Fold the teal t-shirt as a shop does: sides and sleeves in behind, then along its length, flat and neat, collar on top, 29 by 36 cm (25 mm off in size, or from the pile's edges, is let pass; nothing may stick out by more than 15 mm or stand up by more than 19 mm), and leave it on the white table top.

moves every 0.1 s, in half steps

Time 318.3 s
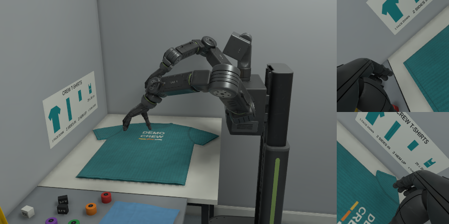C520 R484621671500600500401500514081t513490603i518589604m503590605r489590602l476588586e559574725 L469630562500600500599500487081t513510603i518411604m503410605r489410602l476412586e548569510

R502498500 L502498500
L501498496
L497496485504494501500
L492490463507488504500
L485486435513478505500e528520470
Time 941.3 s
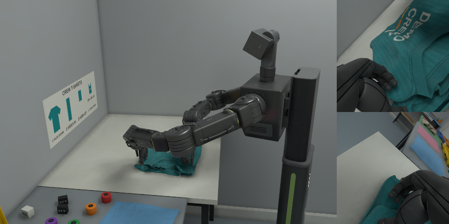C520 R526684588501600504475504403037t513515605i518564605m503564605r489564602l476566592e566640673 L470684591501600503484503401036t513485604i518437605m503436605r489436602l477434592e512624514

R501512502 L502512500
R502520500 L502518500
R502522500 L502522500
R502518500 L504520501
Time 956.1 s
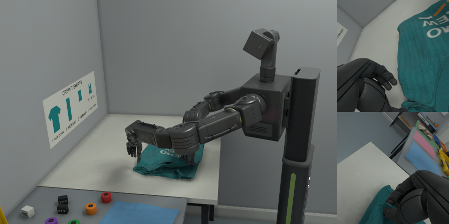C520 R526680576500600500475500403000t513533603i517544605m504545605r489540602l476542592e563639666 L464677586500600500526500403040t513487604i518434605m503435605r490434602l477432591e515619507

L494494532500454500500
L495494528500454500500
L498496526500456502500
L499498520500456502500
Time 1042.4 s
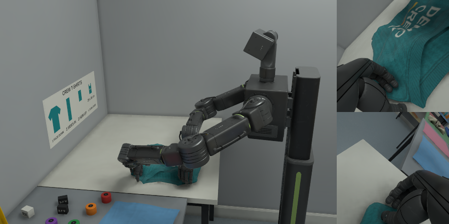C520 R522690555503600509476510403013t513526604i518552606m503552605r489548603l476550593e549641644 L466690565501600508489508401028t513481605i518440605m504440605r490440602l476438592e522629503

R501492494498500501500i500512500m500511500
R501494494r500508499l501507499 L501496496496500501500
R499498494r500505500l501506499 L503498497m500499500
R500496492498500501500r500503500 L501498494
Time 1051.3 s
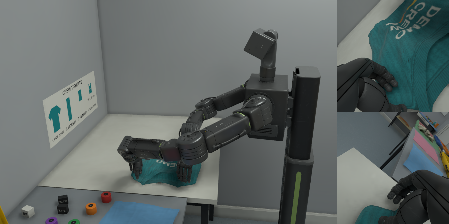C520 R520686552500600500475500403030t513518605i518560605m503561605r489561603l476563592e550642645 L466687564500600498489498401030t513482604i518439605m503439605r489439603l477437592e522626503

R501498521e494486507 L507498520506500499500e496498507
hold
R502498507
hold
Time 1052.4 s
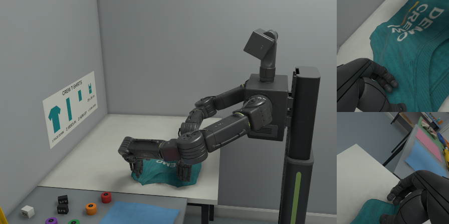C520 R520686554501600503475503403024t513522604i518558605m503559605r489558603l476560592e549640646 L466687566500600500489500401026t513479604i518441605m503440605r489443603l477441592e521626504

R496508501t500507498i500496499m500498499 L501506494t501492498i500504499m500503499r500503500l500504500
R496510501t500501500i500499500m500499500l500499500 L502506492502500499500t500499500i499500500m500501500r500500499l500502500
R498508501t500505499i500497500m500499500 L501504494t500502500i500501500r500497500l500498500
Rt500497501i500501501 L501502496502500500500
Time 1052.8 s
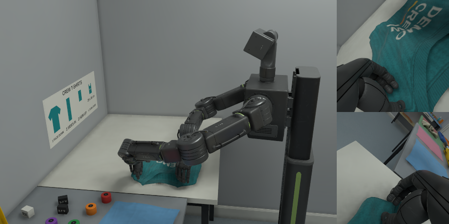C520 R519688554501600504475504403020t513525604i518556605m503558605r489558603l477559592e550641645 L466688564501600502489502401023t513477604i517442605m503442605r489443602l477442592e522627504

hold
Ri500501500 L502500500
Rt500498500
hold
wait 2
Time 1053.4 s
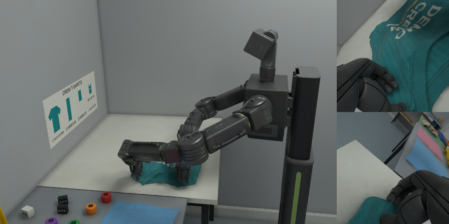C520 R519688554501600504475504403022t513522604i518556605m503557605r489558603l477559592e550641645 L466689564500600502489502401025t513480604i518442605m503442605r489441603l477440592e522627504

R502500500
R502502500 L504502501
R501506502 L504504501
R503508503 L502506500
R503510505 L502506500
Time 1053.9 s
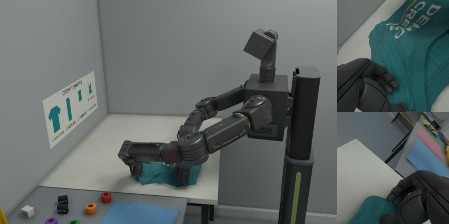C520 R519689554501600504475504403022t513522604i518556605m503557605r489558603l477559592e550641645 L466690564500600502489502401025t513480604i518442605m503442605r489441603l477440592e522627504

R503510505 L501508502
R503510503 L503506503
R503508503 L503504503
L502502500
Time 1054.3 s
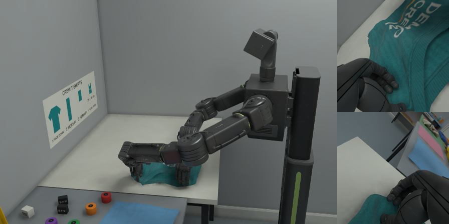C520 R519691555501600504475504403022t512522604i518556605m503557605r489558603l477559592e550642645 L466691565500600502489502401025t513480604i518442605m503442605r489441603l477440592e522628504

hold
Lr501500499
Li500500501
Rt500499501m500499501
hold
Rt501499501
Li499499500
Rt501501500i500498500m500497500r500497500l500499500 Lt500499500i500503500m500502500l500502500
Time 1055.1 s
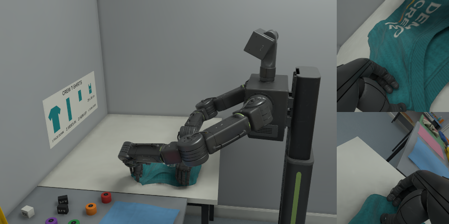C520 R519691555500600504475504403021t512523605i518556605m503556606r489558603l477559592e550642645 L466691564500600502489502401025t513480604i518442606m503442605r490441602l477440592e522628504

R501504502502500499500t500505500i500495500m500494500r500494500l500495500 Lt500496500i500507499m500505500r499504501l500505500
L503502503500500500500
R503504505504500499500t500505500i500495500m500494500r500494500l500495500 L503502503502500499500i500506500m500505500r500504500l500505500
R503504505t500506500i500495500m500494500r500494500l500495500 L503502505t500497500i500505500m500505500r500506500l500505500
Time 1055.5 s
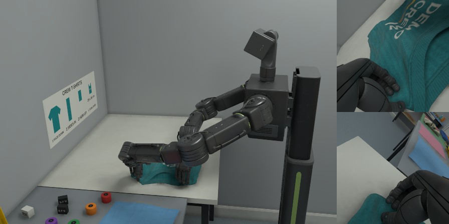C520 R519691555501600505475506403012t512526605i518551605m503550606r489551603l477553592e550642645 L466691565500600503489503401016t513476604i518449606m503447605r489445602l477445592e522628504

R502504507504500499500t500506500i500495500m500494500r500494500l500495500 Lt500497500i500505500m500505500l500505500
Rt500507500i500494500m500494500r500494499l500495500 L503502505502500500500t500496500i500506500m500505500r500505500l500505500
R502504507504500499500t500508499i500494500m500493499r500494499l500495500 L503502505502500500500t500496500i500506500m500505500r500505500l500505500
R502504507504500499500t500509499i500494499m500493499r500494500l500495500 L503502505502500499500t500496500i500507499m500505500r500505500l500505500
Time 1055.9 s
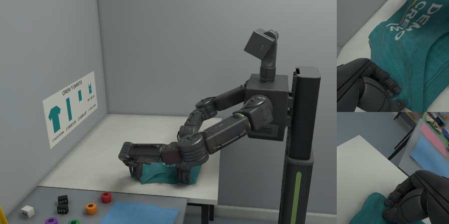C520 R519690556502600507475508403001t512531605i518546606m503544606r489543602l476547592e550641645 L466691566500600504489504401008t513474605i518454606m503453605r489452602l477452592e522629505

R502506507504500499500t500509499i500493498m500493499r500495500l500495500 L503502503502500499500t499495500i500507499m500505500r500505500l500505500
R502504507504500499500i500493498r500496500l500495500 L503502505t499494500i500507498m500505500r500506500l500505500
Rt500507499i500495499l501495500 L503504503502500500500t500493500m500506500r500506500l500505500
Rt501503499i500498499m500498499 L501504502t500497499m500506499r500506500l501505500
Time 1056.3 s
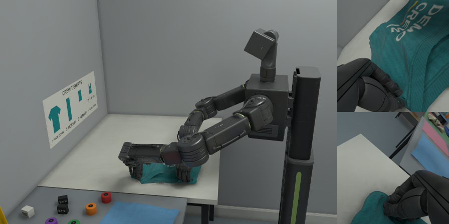C520 R519691557502600510475510404000t511535606i518541605m503539606r489539602l477541592e549641644 L466690566500600506489506401002t513472606i518458605m503458606r489458603l476458592e522629505

Rt502509497i499497499m501497498 Lt500492498m500502499
Rt502517494i499493497m501495497l500499500 Lt501485496i499506498m501503498
Rt503521492i499491496m501495497 Lt502480493i498509496m501504497r500502499
Rt503520493 Lt502480493
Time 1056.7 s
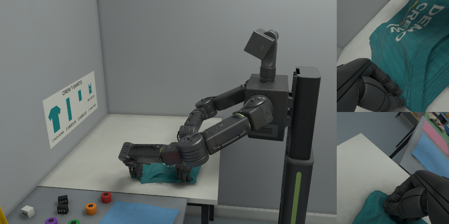C520 R519691557502599510475510404000t512539605i520541605m504539605r489539602l477540592e549641644 L466691566500600506489506401000t512471605i518458605m504459605r489461602l477460592e522629505

hold
Ri496492497
hold
hold
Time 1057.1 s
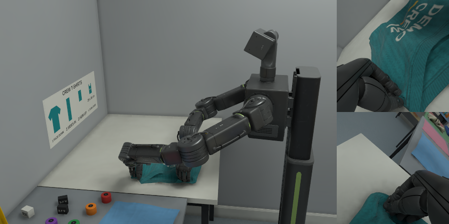C520 R519691557502600510475510404000t511541604i518541605m503539605r489538602l477540592e549641644 L466691566500600506489506401000t512471605i517458605m504459605r489462602l477460592e522629505

Ri499491496
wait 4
R502502500502500499500t503514494i498492497m500495498l500501500
R500502498t502504498i499499499m500502500r500506501l499505501
R501502496502500499500t501489501i499509501m500509501r500513501l499513501
R499500494504500499500t501480501i500516501m499519502r500517500l500518500
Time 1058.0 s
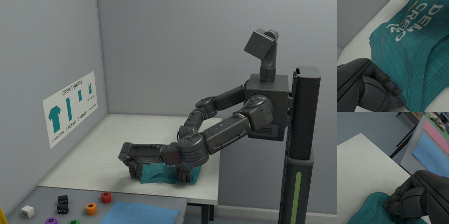C520 R519691557503599511475511404000t511539604i518541605m503541605r489543603l476545593e549641644 L466691566500600506489506401000t512471605i517458605m504459605r489462602l477460592e522629505

R499500494t502480500i500518500m500517500r500512500l500515500
R499502494504500499500t503481499i500519499m501516500r501509499l501506499
R501502494504500499500t502487498i499516498m501512499r500505500l501504499
R501500494504500499500i499513499m501510500l501502499
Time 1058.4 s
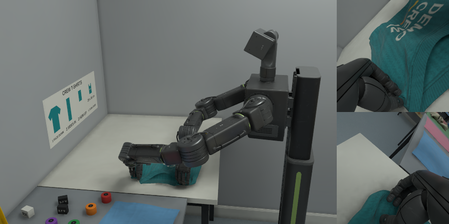C520 R519691556503599513475513404025t513519604i518556604m504557604r490557602l477558592e549640642 L466691566500600506489506401000t512471605i517458605m504459605r489462602l477460592e522629505

R501500494504500499500r500502500
R501500494t500505500i500503501m500502501r500498500l500498500
R501500494504500499500t500513499i500496501m500497501
R501500494t500519498i500492501m500495501
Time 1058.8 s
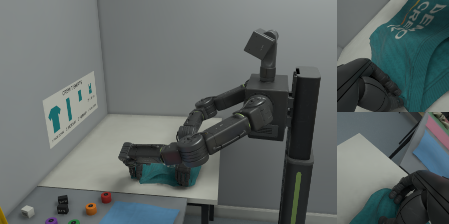C520 R519690555504599515475515404032t514517603i517562603m504561604r489558602l477559592e549639640 L466691566500600506489506401000t512471605i517458605m504459605r489462602l477460592e522629505

hold
R500502498502500499500r500499500
Rt500505499i500496500m500498500r500497500l500498500
Rt500500501i500498500r500497500l500497500
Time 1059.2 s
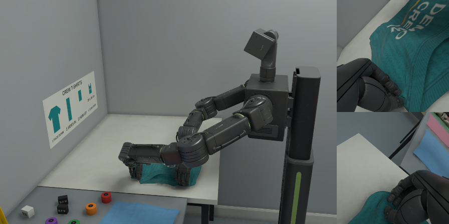C520 R519690554504599516475517405009t514534601i517554604m504556604r489556602l477557592e549639638 L466691566500600506489506401000t512471605i517458605m504459605r489462602l477460592e522629505

Rt500497501r500497500l500497500
Rt499495502i500501501r500497500l500497500
Rt499495502m500500501
R501500502498500501500t499495502i500502501r500498500
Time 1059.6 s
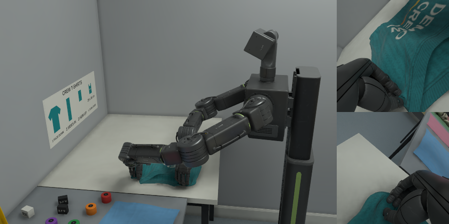C520 R519690554504599517475517405010t513531603i517553604m504554604r489552602l477553592e549639638 L466691566500600506489506401000t512471605i517458605m504459605r489462602l477460592e522629505

R501502502491500502500r500498500l500499500
R503502503485500505500l500498500
R503502505480500506500
R503504505478500507500r500499500
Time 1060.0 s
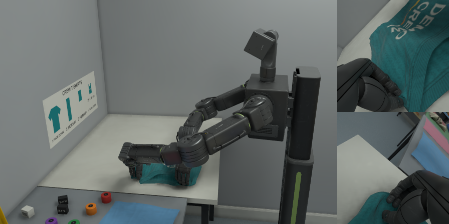C520 R519691554503599510475510404012t513528604i517553604m504553604r489550602l477551592e549641641 L466691566500600506489506401000t512471605i517458605m504459605r489462602l477460592e522629505

R503504505478500507500
R503504505478500505500t500498501
R501504502485500505500
R501504502
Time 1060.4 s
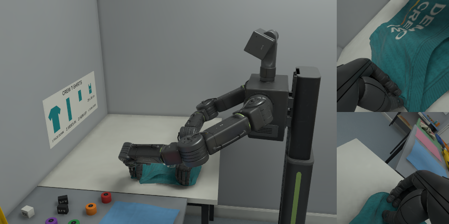C520 R519691554500600500475500403013t513528604i517554605m504554605r489550602l477551592e551644646 L466691566500600506489506401000t512471605i517458605m504459605r489462602l477460592e522629505

hold
Rr500499500
hold
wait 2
R501506502504500499500
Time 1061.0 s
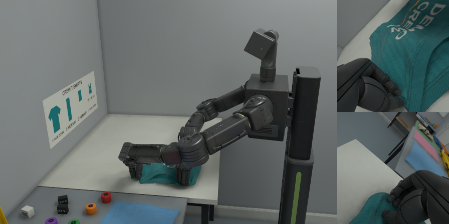C520 R519690554499600498475497403014t513528604i517554605m504554605r489549602l477551592e551644647 L466691566500600506489506401000t512471605i517458605m504459605r489462602l477460592e522629505

R501506502509500496500
hold
hold
Rm500499500
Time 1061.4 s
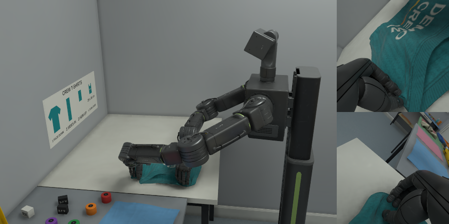C520 R519691554501600502475502403013t513529604i517554605m504554605r489549602l477551592e551643645 L466691566500600506489506401000t512471605i517458605m504459605r489462602l477460592e522629505

R501506502502500500500
hold
Rl500499500
hold
Rt500499500i500499500
Rt500504499i500497500m500498500
